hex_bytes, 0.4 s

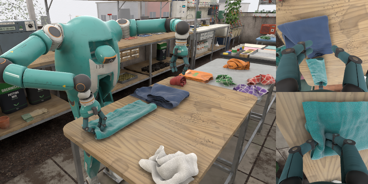R -190 498 745, 13 98 12, 69 -18 70, 15, tips 0 -16 144, 12 16 145, -12 15 146. L 231 335 1085, 0 100 1, 60 1 -80, 50, tips 0 34 146, 12 -33 147, -12 -33 147. Base. Camera 1317, 0 39 92, 100 1 0

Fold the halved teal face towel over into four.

7FD83880D7867FB800FFF80090D78C8007387BC8007297B7800800800800800800993800800800800800800800800800800800800
